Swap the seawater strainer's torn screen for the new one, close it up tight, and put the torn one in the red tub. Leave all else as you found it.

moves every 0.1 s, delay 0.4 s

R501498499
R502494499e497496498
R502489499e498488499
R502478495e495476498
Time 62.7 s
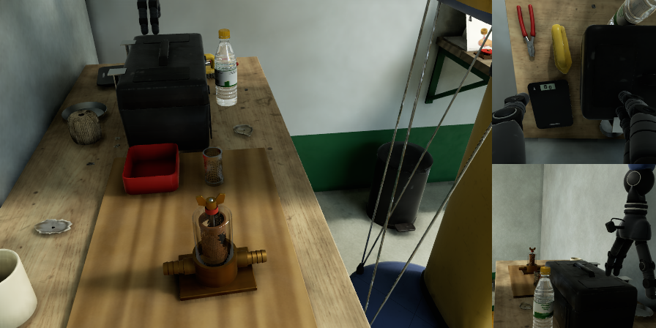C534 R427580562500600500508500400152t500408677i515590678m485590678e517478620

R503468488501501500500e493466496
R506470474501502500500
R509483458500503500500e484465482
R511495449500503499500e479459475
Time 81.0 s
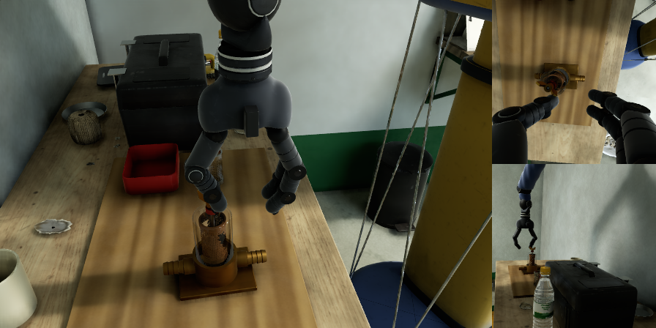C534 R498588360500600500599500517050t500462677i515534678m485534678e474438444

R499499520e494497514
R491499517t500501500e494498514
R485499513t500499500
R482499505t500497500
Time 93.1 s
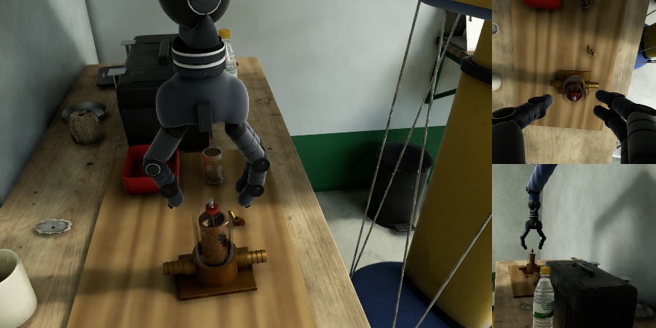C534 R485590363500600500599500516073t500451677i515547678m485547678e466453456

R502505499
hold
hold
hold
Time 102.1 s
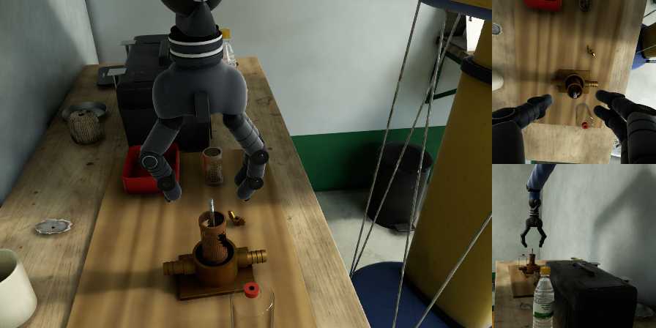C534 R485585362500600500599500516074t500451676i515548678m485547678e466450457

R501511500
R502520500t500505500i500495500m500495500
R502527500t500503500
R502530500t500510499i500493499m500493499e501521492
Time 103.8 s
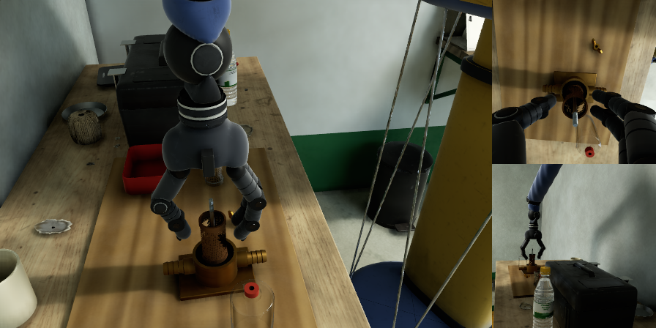C534 R485604363500600500599500516061t500458676i515541678m485541678e466462454

Rt500505500i500495500m500495500
Rt500505500i500495500m500495500
Ri500495500m500495500
Rt500504500i500495500m500495500
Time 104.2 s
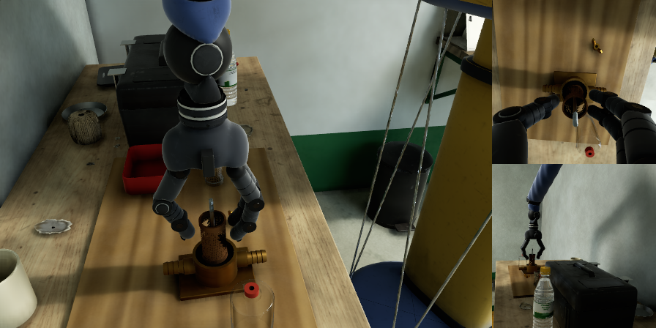C534 R485604363500600500599500516049t500464676i515535678m485535678e466462454

Rt500504500i500495500m500495500
Rt500499500i500495500m500499500
Rt500503499i500498499m500498499
Rt500507498i500496498m500495498
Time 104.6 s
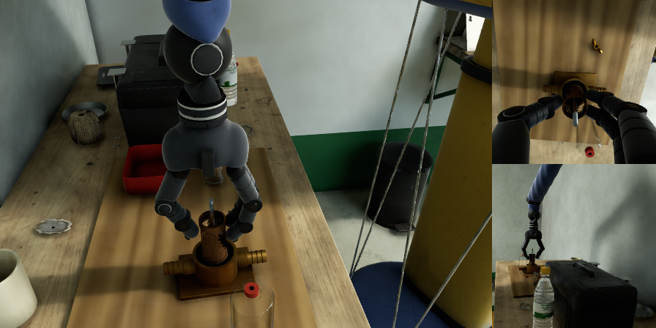C534 R485604363500600500599500516037t500469676i515529678m485529678e466462454

Rt500510497i500495498m500494498
Rt500507498i500496499m500496499
Rt500507498i500495499m500495499
hold
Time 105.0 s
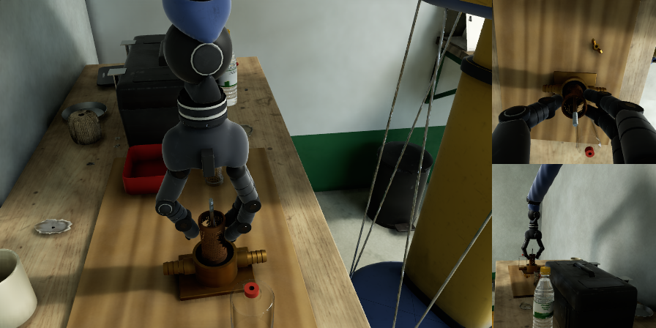C534 R485604363500600500599500516035t500469677i515526678m485527678e466462454

hold
R501493500
R501486500t500507498i500494498m500494498
R501475499
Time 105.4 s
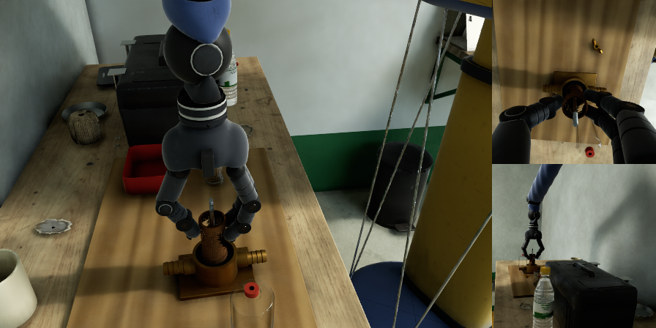C534 R485604363500600500599500516033t500471676i515526678m485526678e466462454

R501465499t500508498
R501453499e501469506
R501447501t500509497i500493498m500493498e502465507
R496448508e500468514
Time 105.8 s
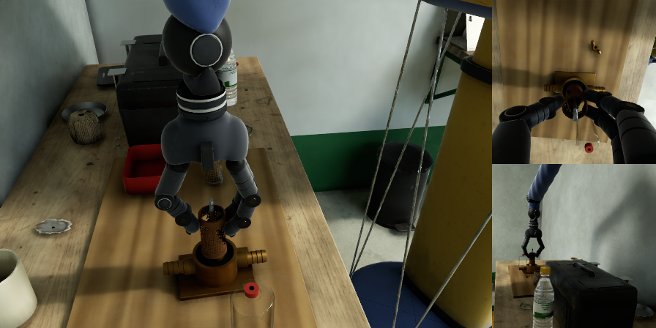C534 R485601363500600500599500516033t500471676i515526678m485526678e466461454

R490458518e496474525
R483477533e492485535
R476493543e490494541
R473502548e489501546
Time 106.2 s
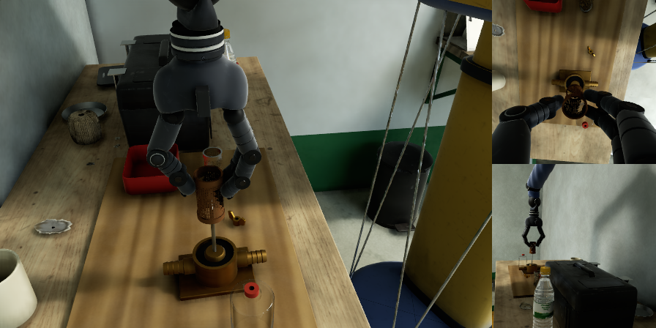C534 R485584363500600499599501516032t500471676i515526678m485526678e466448458

R473503548e491501545
R474503547e493500544
R475502547
R474502548501500500500
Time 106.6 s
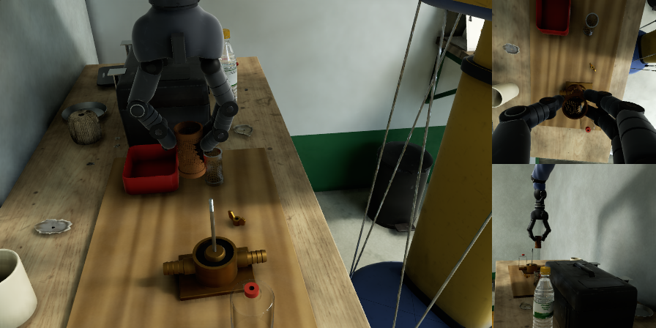C534 R476573378500600499599500516032t500472676i515526678m485526678e462440473

R474503548
R474505548e499503543
R474509547e500504541
R477519541e499512533
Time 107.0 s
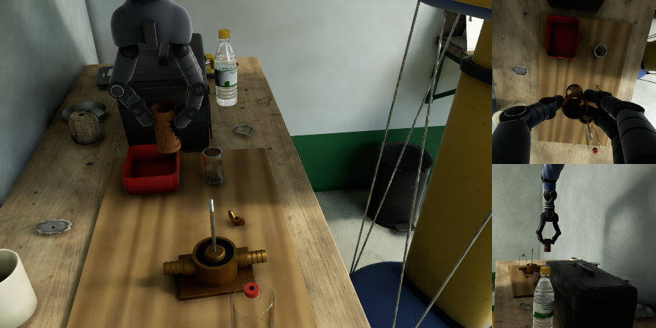C534 R464575398500600499599500516032t500472676i515526678m485526678e459440493

R482532534e498520524
R489541522e497525510
R495542510e496528500
R499532503e497522496
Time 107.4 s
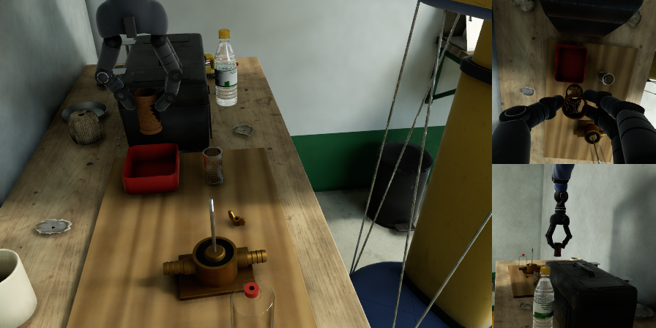C534 R452579418500600500599500516032t500472676i515526678m485526678e458440512

R502520500
R502508500
hold
hold
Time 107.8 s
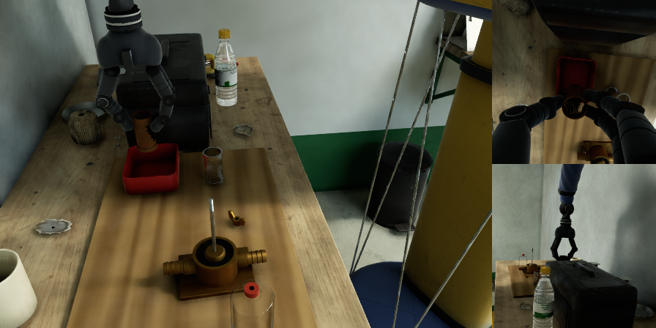C534 R447596426501600500599499516032t500472676i515526678m485526678e457450517

hold
hold
hold
hold
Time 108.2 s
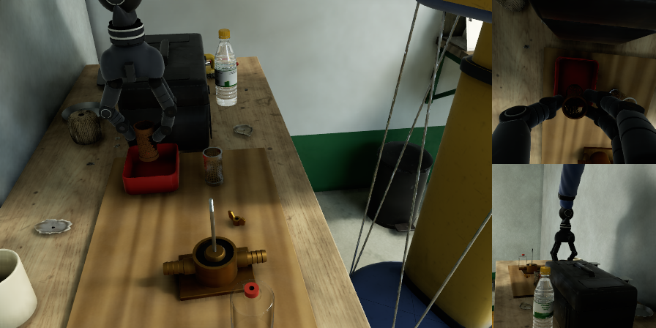C534 R447600427500600500599500516032t500472676i515526678m485526678e456453516

R501498499
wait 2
R502498499
hold
R502501499
R502505498500500499500
R502513498
R501521499
R502526499
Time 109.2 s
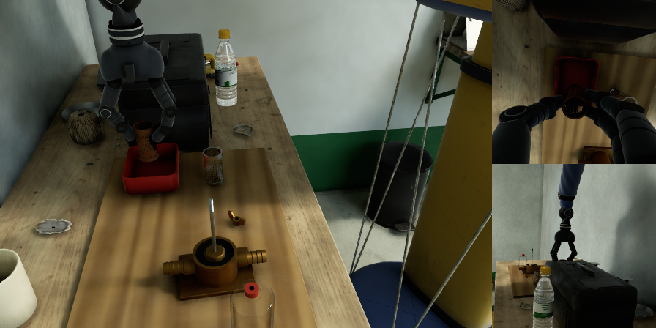C534 R447600426500600500599500516032t500472676i515526678m485526678e456453516

R501524499e498529502
R502519500
R501512502e499520505
R502506500e499512502
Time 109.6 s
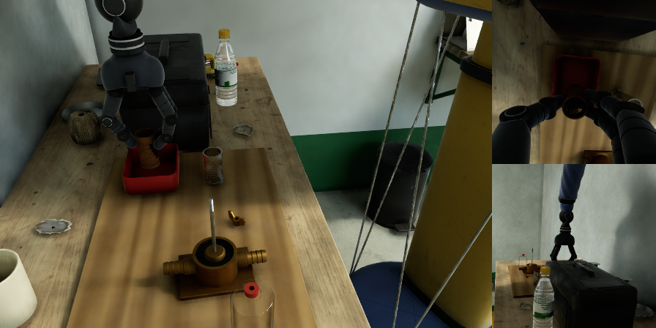C534 R447605426501600500599499516032t500472676i515526678m485526678e456457514

Re499506501
hold
R502499499
hold
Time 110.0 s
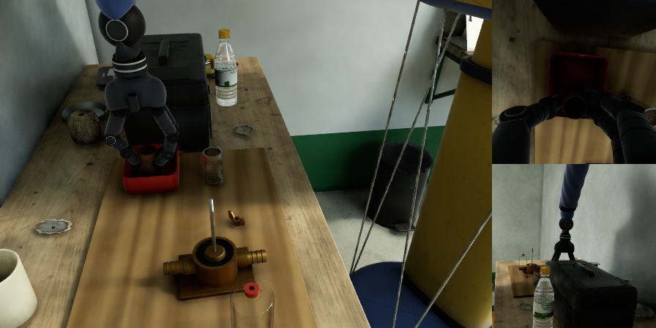C534 R447614426501600500599499516032t500472676i515526678m485526678e455466515

Rt500504499i500496499m500497499
Rt500499500i500499500m500499500
Rt500498500i500502500m500502500
Rt500497500i500503500m500503500
Rt500497500i500504500m500504500
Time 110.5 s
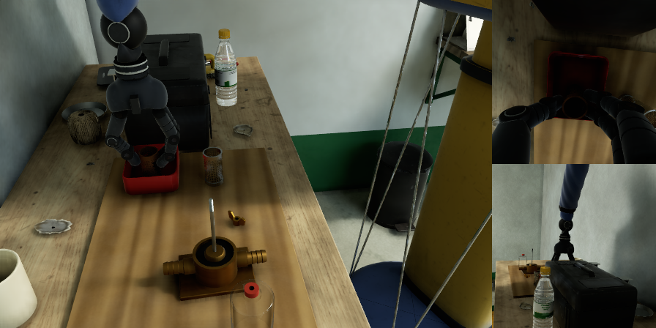C534 R447615426501600500599499516032t500471676i515526678m485526678e455467515

Rt500492500i500509500m500509500
Rt500490500i500512500m500512500
Rt500491500i500511500m500511500
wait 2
R501496499
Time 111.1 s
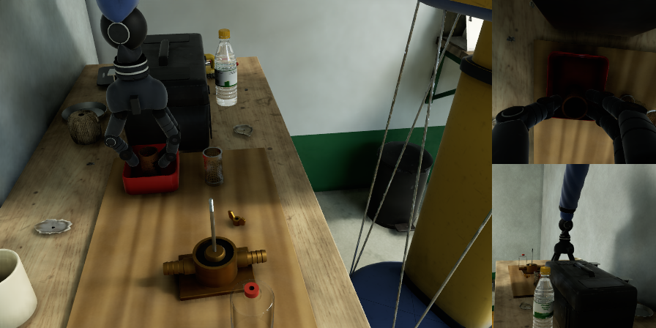C534 R447615426501600500599499516042t500467676i515531678m485531678e455467515

R501492499
R502483500
R502472500
R511467500e501481509
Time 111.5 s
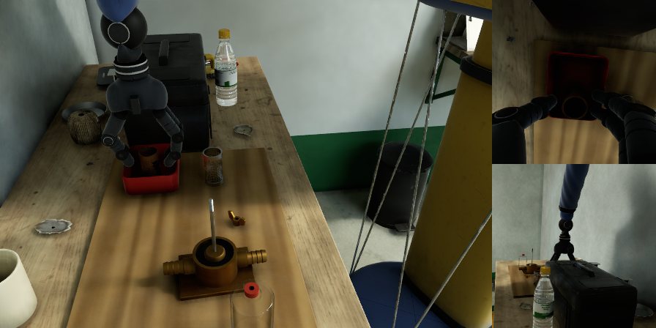C534 R447615426501600500599499516061t500458676i515541678m485541678e455467515

R528471500e501483508
R543480501e501492505
R551491501e500498503
R552497501500500500500e500503500
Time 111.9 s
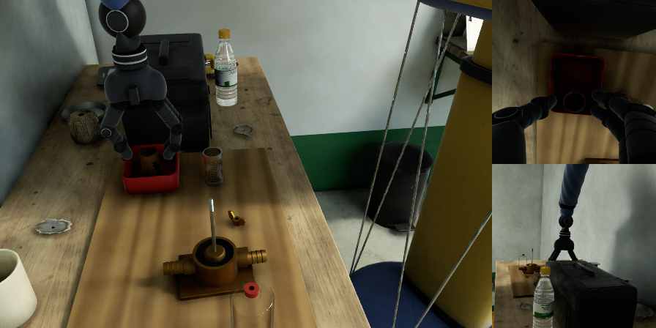C534 R447608426501600500599499516061t500458676i515541678m485541678e456464517

R548499501e500504495
R538501501
R524503500
R512504500
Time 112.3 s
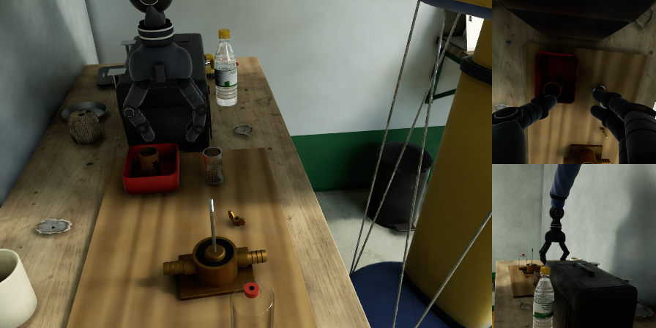C534 R462600427500600500599500516061t500458676i515541678m485541678e456459519

R505502500
R502499500501500500500
hold
hold
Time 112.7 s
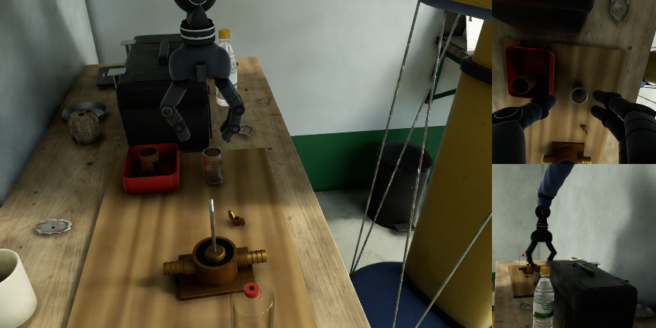C534 R477600427500600499599500516061t500458676i515541678m485541678e456460518

R503505498
R504512496
R504522496
R502528497
